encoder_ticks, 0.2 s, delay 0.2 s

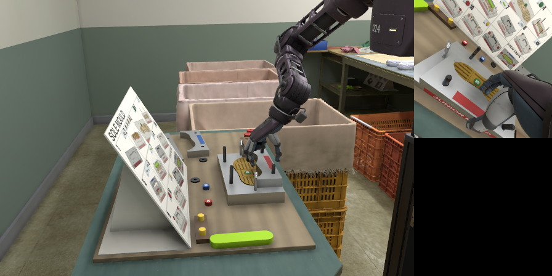R joints 33 53 -88 124 5 -76 92, 331 -152 72, -12 0 -99, 99 -11 -12, 56, tips 13 5 105, 19 74 106, 5 74 105, -8 34 55, -18 33 50. Torso joints 810. Base. Camera 607 784 483, -12 -93 -34, -99 13 -2
2426,2649,1052,3464,2107,1188,3092,56,13,5,105,19,74,106,5,74,105,-8,34,55,-18,33,50,810,0,0,2048

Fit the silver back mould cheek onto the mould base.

2504,2800,1101,3480,2254,1313,2974,56,12,5,105,20,74,105,5,74,105,-8,34,55,-18,33,50,810,0,0,2048
